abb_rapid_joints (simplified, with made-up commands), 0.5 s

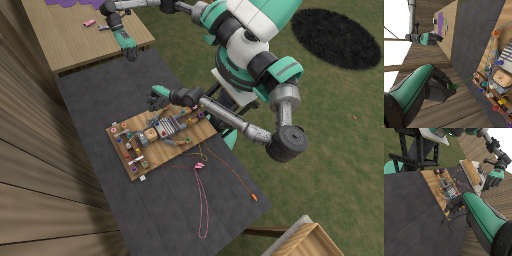R joints 75 72 -60 86 122 -95 -99, 454 -345 225, 19 8 -98, -39 92 0, 11, tips 22 31 124, 21 63 126, 5 50 120, -9 33 67, -20 34 60. L joints 106 47 -95 115 84 -35 -42, 513 1 281, 70 -13 -71, 19 98 0, 1, tips 22 -36 125, 20 -60 127, 5 -44 116, -9 -33 67, -20 -34 60. Torso joints 279. Base. Camera 671 409 928, -34 -33 -88, -83 55 12
T_ROB_R: MoveAbsJ [75.1,71.8,-60.0,86.2,121.9,-95.4,-99.3], v10, fine, tool0;
T_ROB_R: g_MoveTo 11.0;
T_ROB_R: Set_thumb [22.1,30.8,124.5];
T_ROB_R: Set_index [21.1,63.3,125.8];
T_ROB_R: Set_middle [4.8,50.4,119.9];
T_ROB_R: Set_ring [-9.1,32.6,66.9];
T_ROB_R: Set_little [-19.7,34.1,60.1];
T_ROB_L: MoveAbsJ [106.4,47.4,-95.4,114.7,84.4,-35.1,-42.5], v10, fine, tool0;
T_ROB_L: g_MoveTo 0.7;
T_ROB_L: Set_thumb [22.4,-36.2,125.1];
T_ROB_L: Set_index [20.2,-59.5,127.0];
T_ROB_L: Set_middle [4.9,-44.1,115.9];
T_ROB_L: Set_ring [-8.9,-32.9,66.9];
T_ROB_L: Set_little [-19.7,-34.5,60.2];
Set_torso [279.3];
Set_base [0.0,0.0,0.0];

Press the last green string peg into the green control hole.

T_ROB_R: MoveAbsJ [74.9,71.7,-60.2,86.0,121.8,-95.1,-99.5], v10, fine, tool0;
T_ROB_R: g_MoveTo 11.3;
T_ROB_R: Set_thumb [22.0,30.9,124.5];
T_ROB_R: Set_middle [4.7,50.2,120.3];
T_ROB_R: Set_ring [-9.4,32.5,66.8];
T_ROB_R: Set_little [-19.1,34.2,60.2];
T_ROB_L: MoveAbsJ [103.0,51.4,-93.7,111.6,101.3,-35.2,-66.0], v50, fine, tool0;
T_ROB_L: g_MoveTo 0.2;
T_ROB_L: Set_thumb [22.6,-43.4,123.2];
T_ROB_L: Set_index [20.2,-52.7,124.7];
T_ROB_L: Set_middle [4.9,-44.2,116.0];
T_ROB_L: Set_ring [-8.8,-32.9,67.5];
T_ROB_L: Set_little [-19.1,-34.5,60.2];
Set_torso [281.7];
